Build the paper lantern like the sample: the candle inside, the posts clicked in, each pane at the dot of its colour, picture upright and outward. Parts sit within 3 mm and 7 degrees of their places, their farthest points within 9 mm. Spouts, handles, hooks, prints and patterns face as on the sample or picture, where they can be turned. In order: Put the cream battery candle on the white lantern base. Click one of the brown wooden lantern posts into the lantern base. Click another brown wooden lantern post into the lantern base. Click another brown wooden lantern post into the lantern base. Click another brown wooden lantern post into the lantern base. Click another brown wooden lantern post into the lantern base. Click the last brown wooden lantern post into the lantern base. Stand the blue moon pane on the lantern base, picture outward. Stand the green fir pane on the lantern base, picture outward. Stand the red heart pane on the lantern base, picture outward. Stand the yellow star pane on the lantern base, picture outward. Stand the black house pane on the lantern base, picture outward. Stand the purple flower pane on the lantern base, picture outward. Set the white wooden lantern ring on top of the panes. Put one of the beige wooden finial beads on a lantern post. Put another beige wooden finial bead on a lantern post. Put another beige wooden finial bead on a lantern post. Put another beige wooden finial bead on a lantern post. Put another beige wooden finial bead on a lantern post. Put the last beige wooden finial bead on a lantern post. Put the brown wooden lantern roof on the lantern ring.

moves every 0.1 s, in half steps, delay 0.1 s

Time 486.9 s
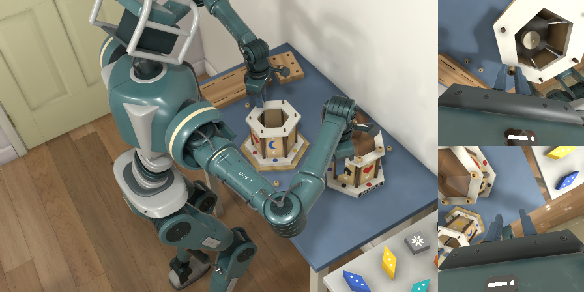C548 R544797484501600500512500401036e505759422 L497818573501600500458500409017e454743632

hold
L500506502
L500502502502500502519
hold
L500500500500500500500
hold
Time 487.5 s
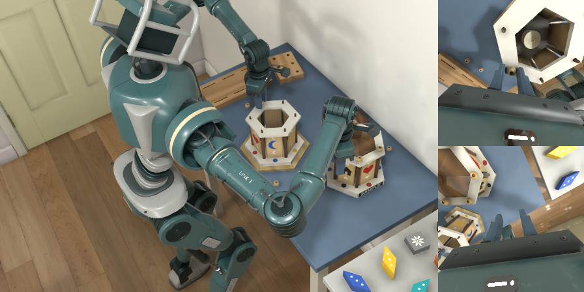C548 R544797484501600500512500401036e505759422 L497818573500600500458501409035e454743632

L500496500
L500484500
L500470500
L497460506500502500500
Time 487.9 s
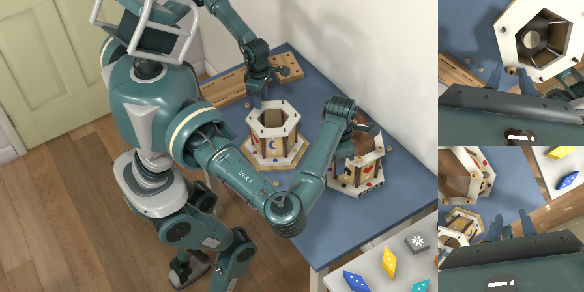C548 R544797484501600500512500401036e505759422 L497817573501600500458500409036e454742632

L494458515500504500500
L488474535500506500500
L481496552500508500500
L475512573500510500500e448504546
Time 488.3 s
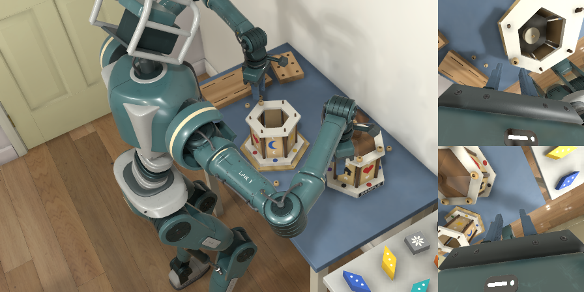C548 R544797484501600500512500401036e505759422 L495809579501600500454501411036e447739637

L469520585500514502500
L469530585500514502500
L472542581500512500500
L475558571502512500500
